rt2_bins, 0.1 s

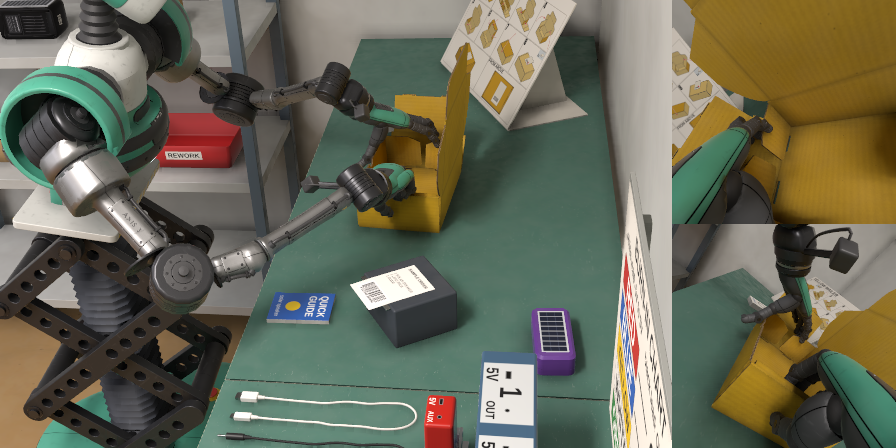R 535 37 48, 13 37 -92, 19 90 39, 9, tips 15 37 123, 23 60 124, 6 61 124, -10 40 60, -21 39 57. L 537 216 50, 7 3 -100, -90 -44 -7, 96, tips 15 36 106, 21 -130 107, 4 -131 108, -13 -131 104, -30 -124 84. Base. Camera 707 -1508 982, -15 84 -53, 99 13 -8

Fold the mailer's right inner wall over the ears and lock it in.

0 128 128 128 126 128 128 255 128 126 129 128 129 129 128 129 128 128 128 127 128 128 128 128 128 128 128 128 128 0 129 128 128 128 128 128 128 128 128 128 128 128 128 128 128 128 128 128
